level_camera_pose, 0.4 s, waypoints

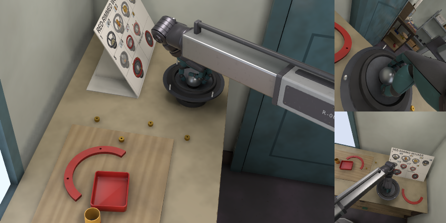R 157 966 1169, 1 100 0, 100 -1 -4, 55, tips 15 12 122, 24 82 123, 6 82 123, -9 31 78, -18 32 70. Base. Camera 1059, 5 70 72, 100 -7 0
R539742542501600500600499496055t500500500i500500500m500500500r500500500l500500500 B500500500

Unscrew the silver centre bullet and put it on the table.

R539742542501600500600499496030t501515498i499486499m500488498r500499497l501500498
